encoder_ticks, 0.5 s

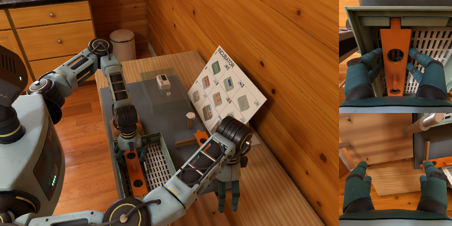R joints 97 11 -80 48 88 -103 -52, 595 -100 226, 0 0 -100, 0 100 0, 112, tips 19 -66 131, 19 66 131, -19 66 131, -19 -66 131. L joints 102 57 -114 136 -95 75 88, 329 167 63, 0 -1 -100, 99 17 -1, 50, tips 19 33 130, 19 -33 131, -19 -33 131, -19 33 131. Torso joints 630. Base. Camera 388 -524 925, 9 73 -68, 99 -12 0
3156,2170,1141,2597,3044,870,1455,112,19,-66,131,19,66,131,-19,66,131,-19,-66,131,3209,2692,750,3595,964,2902,3050,50,19,33,130,19,-33,131,-19,-33,131,-19,33,131,630,0,0,2048

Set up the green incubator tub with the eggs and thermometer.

3155,2170,1141,2598,3044,870,1455,112,19,-66,131,19,66,131,-19,66,131,-19,-66,131,3233,2698,775,3584,1008,2925,3027,55,19,36,131,19,-35,131,-19,-35,131,-19,35,131,630,0,0,2048
